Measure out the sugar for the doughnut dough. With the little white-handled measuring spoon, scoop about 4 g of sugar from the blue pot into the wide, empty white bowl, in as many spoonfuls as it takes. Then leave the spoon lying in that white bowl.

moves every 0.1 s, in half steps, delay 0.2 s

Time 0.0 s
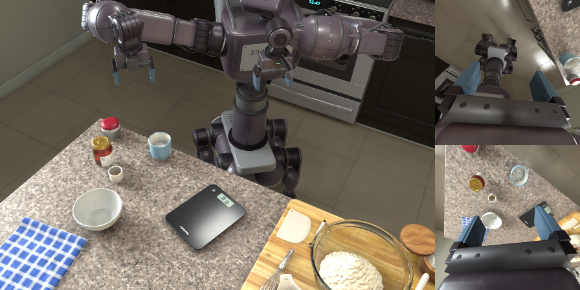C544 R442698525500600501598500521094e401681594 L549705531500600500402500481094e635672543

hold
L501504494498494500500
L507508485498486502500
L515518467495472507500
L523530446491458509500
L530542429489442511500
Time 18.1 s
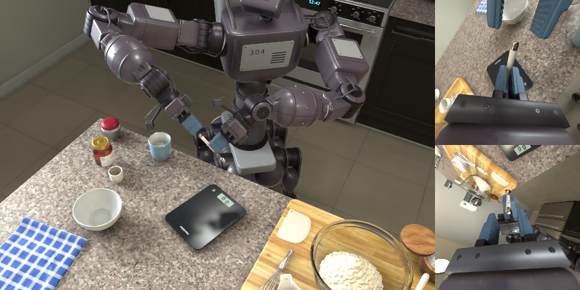C544 R491718491567564464494554584036e409677576 L501729484426554460494554584008e615722535

R502504498502504498500
R506510495508508495500
R513520493513512493500
R517528488519518490500
R521530488521522488500
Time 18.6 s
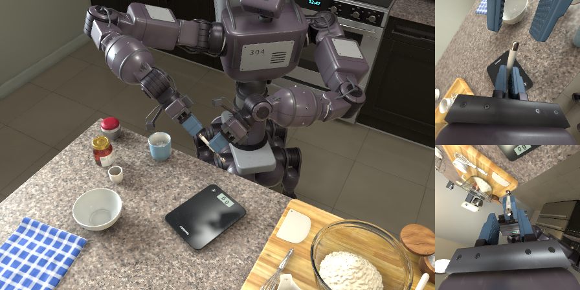C544 R491719490567564463497552585036e409677576 L501729484426554460494554584008e615722535

R519530488521522488500
R515522491515516491500e517486482
R509516493512510495500e513486487
Re508488495
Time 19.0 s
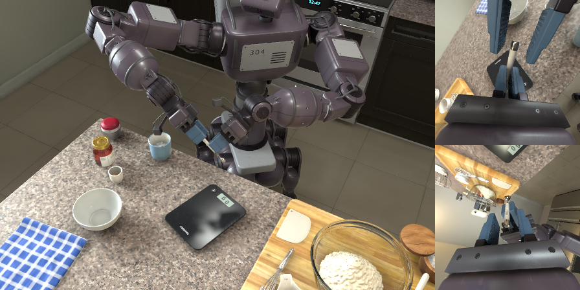C544 R495725488567564463513539591036e412675571 L501729484426554460494554584008e615722535

R500502500502502500500
hold
R500500500500500500464
hold
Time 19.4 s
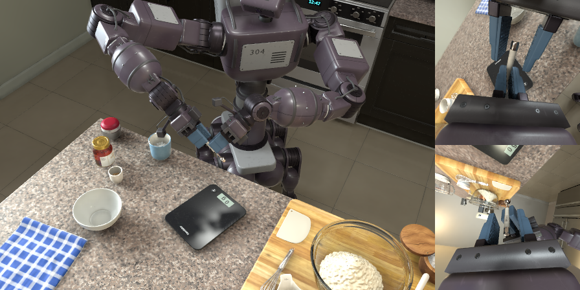C544 R497727487567564463518534592036e414673569 L501729484426554460494554584008e615722535

hold
hold
hold
hold
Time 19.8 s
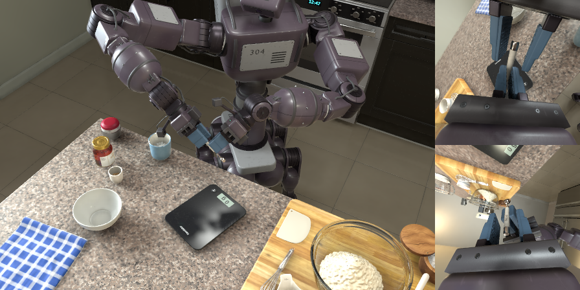C544 R497727487567564463518534592026e414673569 L501729484426554460494554584008e615722535

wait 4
L500500498502498500518
hold
hold
hold
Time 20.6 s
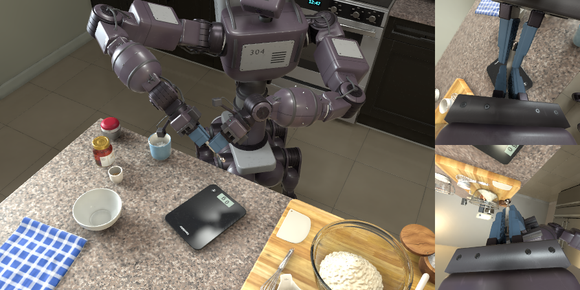C544 R497727487567564463518534592010e414673569 L501730485426554460495554584008e615722535

R500500500
hold
L502496502
L508492505
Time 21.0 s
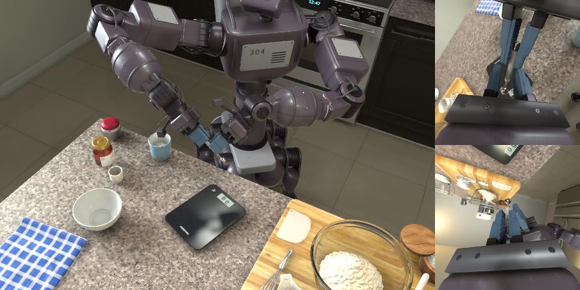C544 R497727487567565463518534592010e414673569 L501730484426554460494554584026e615722535

L521484512500500500540
L536476519500500500540
R496500502496498502500 L548466526500500500540
R491502509491492507500 L557458533500500500540
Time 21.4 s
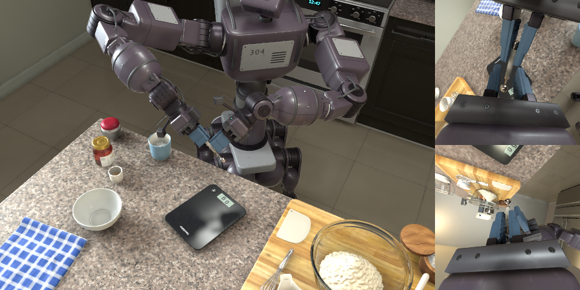C544 R497727487567564463518534592010e414673569 L503728485426554460494554584026e617721535

R478504520483480516500 L559456535500500500540
R465508533472468525500 L555458531500500500540
R452512544463456533500 L544468524500500500528
R442514551455448540500 L530476517
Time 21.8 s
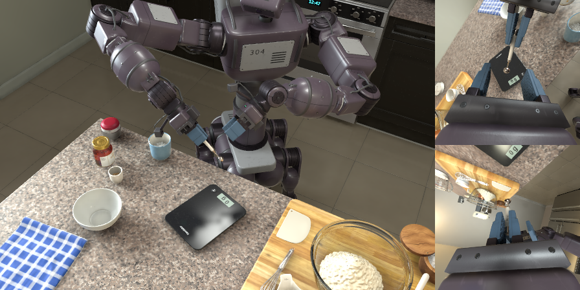C544 R494727489566566463510541591010e412674572 L514720491426554460494554584066e628719536

R439514556454442544500 L515488511
R437514556454438544500 L506494503
R439514556456436544500
R439514558458434542500e470552569
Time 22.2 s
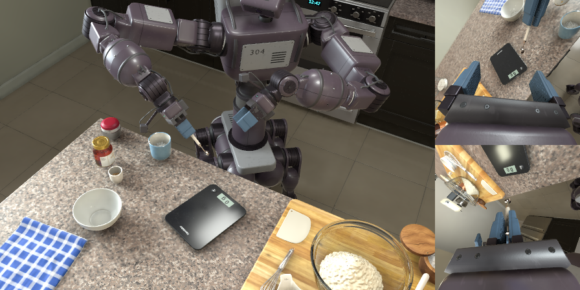C544 R484730500560572465466563570010e404682583 L521715495426554459494554584094e635717538

R439514558458434542500e476548570
R439516558460432542500
R441516557462432542500
R441516557464430541500
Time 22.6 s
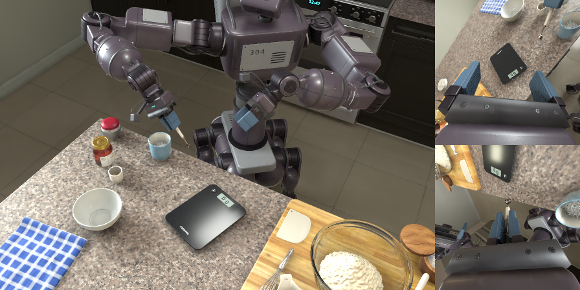C544 R471732511553578467424561524010e398693597 L522714495426554460494554584094e635717538

R441516559466428541500
R441516557467426541500
R445516555471430539500e501538562
R450514549475436534500
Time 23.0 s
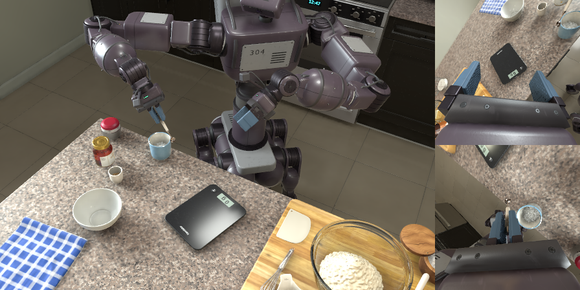C544 R459736524545584469412535468010e395705612 L522714495426554460494554584094e635717538

R461512540480448526500
R472508527487464517500
R483504516493480511500
hold
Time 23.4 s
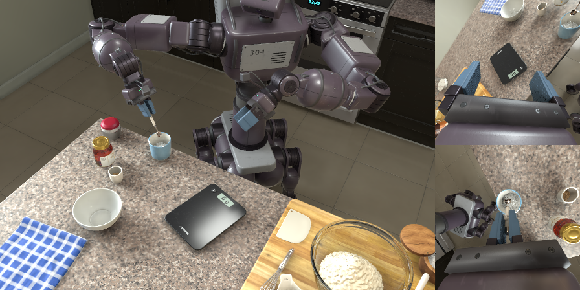C544 R449738534537588471431505428010e396713624 L522714495426554460494554584094e635718538

hold
hold
R502510502502500500500
R505522506502500502500
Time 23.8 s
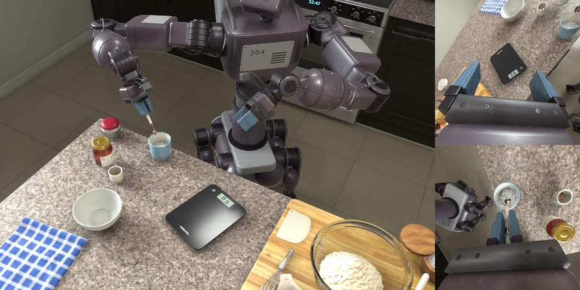C544 R446739536535589472438500422010e396714626 L522714495426554460494554584094e635718538

R507536509502500504500
R509546513505500506500
R509552509505500508500
R508552503505500508500e497486494
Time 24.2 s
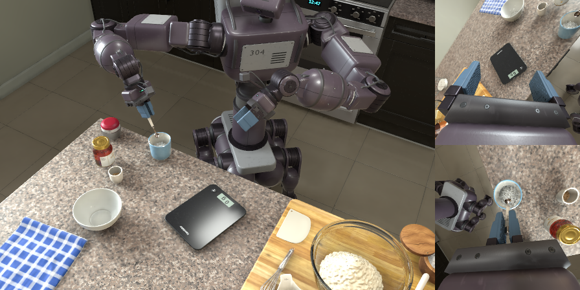C544 R448744537534590473438500422010e396715627 L522714495426554460494554584094e635718538

R508548499505500506500
R508544495505500506500
R507538493
R507530493
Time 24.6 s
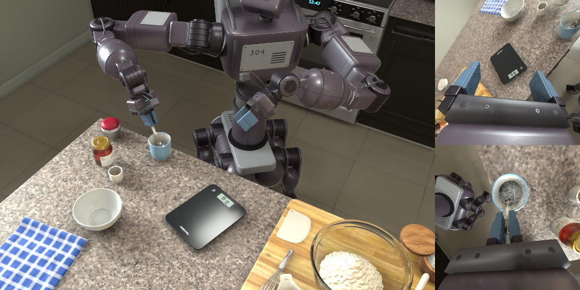C544 R449755538530593476438500422010e396713626 L522714495426554460494554584094e635717538

R507520493498500496500
R509514493495500494500
R509508491493500491500
R509504493491500487500
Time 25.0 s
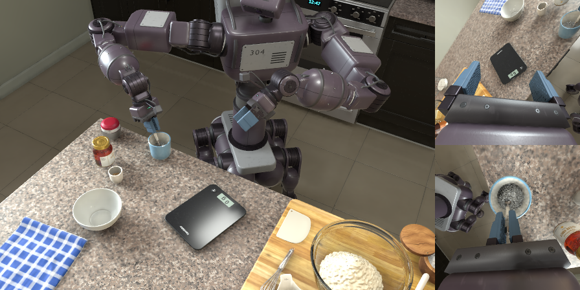C544 R451760537530592476438500422010e396713623 L522714495426554460494554584094e635717538

R502500498486500481500
R496496504482500478500
R491494509480500474500
R487492511477500472500
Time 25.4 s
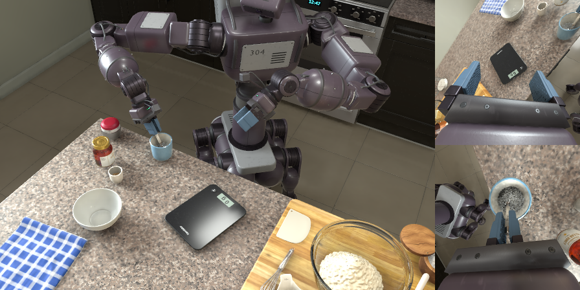C544 R452761536539587469438500422010e396717626 L522715495426554460494554584094e635717538

R483490512477500470500
R483488514477500470500
R485482511480500476500
R487472509484500481500e523532528
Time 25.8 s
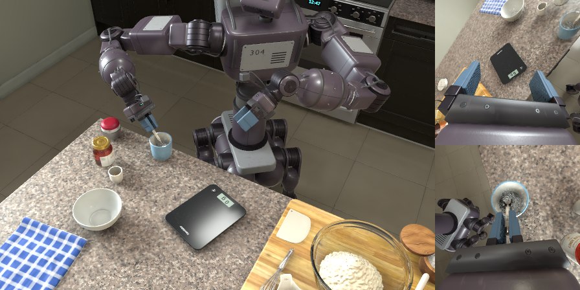C544 R449759538555571456438500422010e402731639 L522714495426554460494554584094e635718538

R488460505491500487500
R488456503493500491500
R492462501495500494500
R496474500498500496500
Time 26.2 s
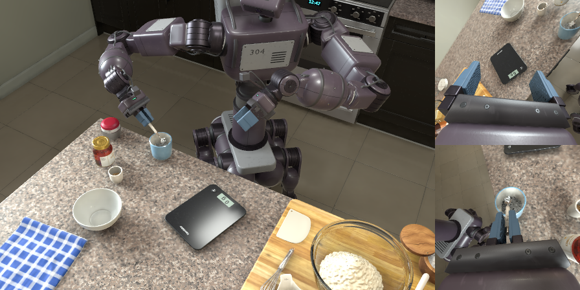C544 R447752540563559449438500422010e407739647 L522714495426554460494554584094e635717538

R498486500
hold
hold
hold
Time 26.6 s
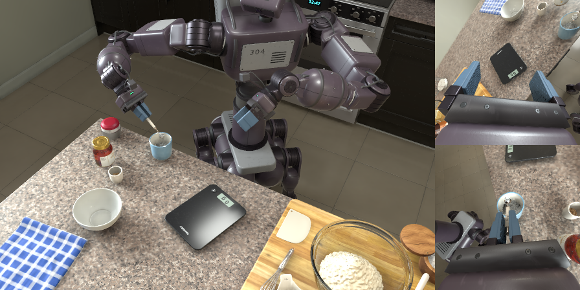C544 R445747540565556448437500422010e407739647 L522714495426554460494554584094e635717538

hold
hold
hold
hold
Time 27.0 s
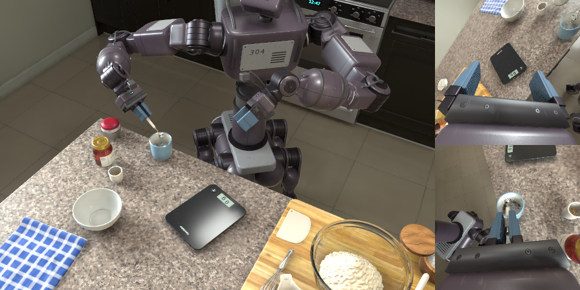C544 R445747540565556448438500422010e407739647 L522714495426554460494554584094e635717538

R493500491500498500500
R486500477
R472498454500496500500
R462498435500494502500
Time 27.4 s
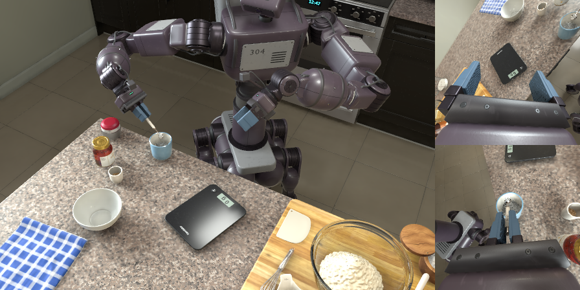C544 R445747538565556449438500421010e406739646 L522714496426554460494554584094e635717538

R453496418500492502500
R446496410500492502500
R442496407502492504500
R442496407502492504500
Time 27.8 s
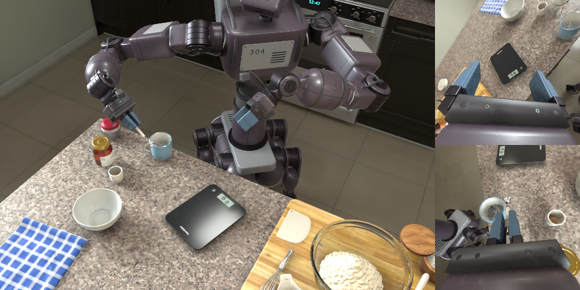C544 R436747524567557452442500418010e402738633 L522714495426554460494554584094e635717538

R444494407500492504500
R444496407500492502500
R443496405500492502500
R444496407500492504500
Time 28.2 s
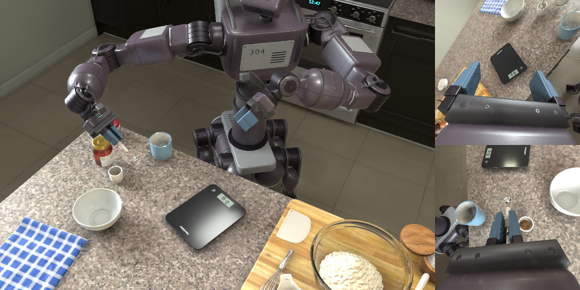C544 R424746505569559458448500415010e398733612 L522714495426554460494554584094e635717538

R448498412500492504500e511462397
R453500420502494504500e513448402
R457506427502496504500e518458408
R462512433501498506500e524482414
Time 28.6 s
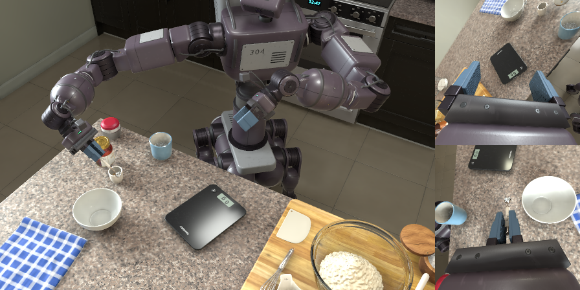C544 R414746486571560463453500411010e399727590 L522714495426554460494554584094e635717538

R472524438501498506500e531504421
R481528441503500506500e535510423
R485532449508504503500
R490532453514510501500
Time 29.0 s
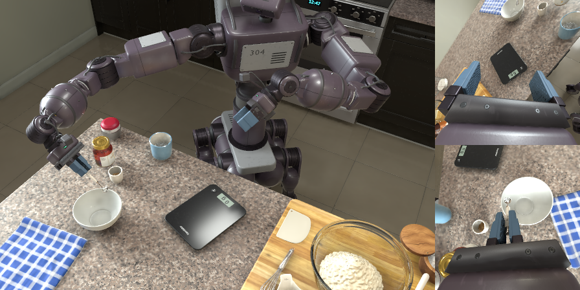C544 R407750473570563465456500410010e404722572 L522714495426554460494554584094e635717538

R493526463526524494500
R496516474539538485500
R495508486552552475500
R497506492563562468500
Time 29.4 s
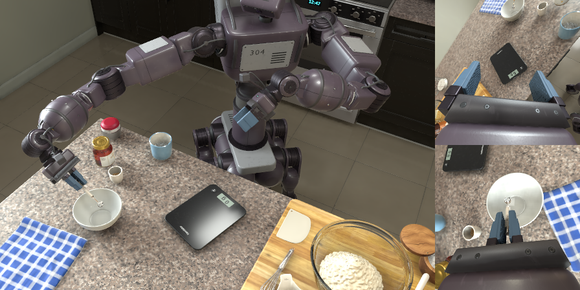C544 R405755464567566466446513417010e411724558 L522715495426554460494554584094e635717538

R497504494569568464500
R498500496571570464500
R498500498571570464500
R498502500569570466500
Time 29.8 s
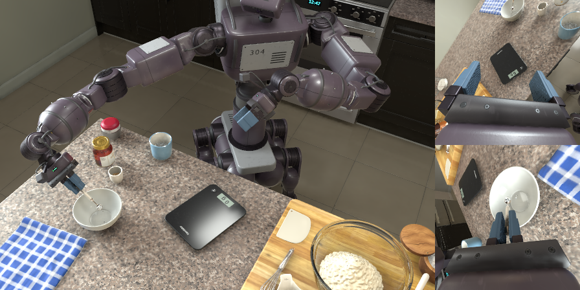C544 R404756462567566467426556463010e414723554 L522715495426554460494554584094e635717538

R496504500569570466500
R496502500571570464500
R498500500569570464500
R498502500567568466500
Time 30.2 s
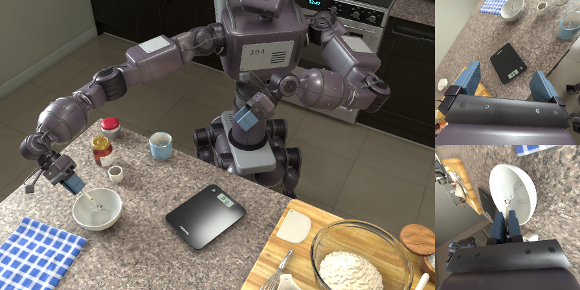C544 R403757462567566467442575532010e414722553 L522714495426554460494554584094e635717538

R498502502558558471500
R498500502544544478500
R498498502519516490500
R496492502491488507500
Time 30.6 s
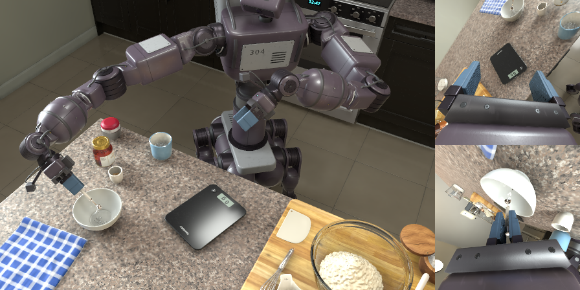C544 R403757462567566466483558580010e414721553 L522714495426554460494554584094e635717538

R498486504466460521500
R497482506449442531500 L500500500
R499480508439432534500
R497482510437428536500
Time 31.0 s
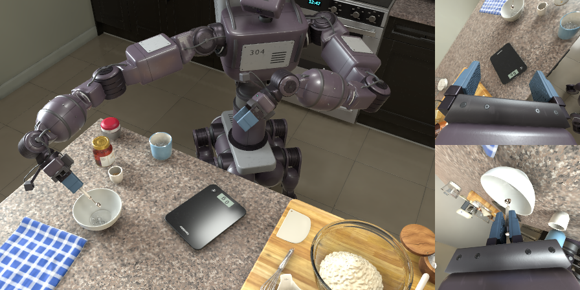C544 R403755463566568468469564570010e414720553 L522714495426554460494554584094e635717538

R497480510435428538500
R499480512435428538500
R499482512439432536500
R499484512445438533500
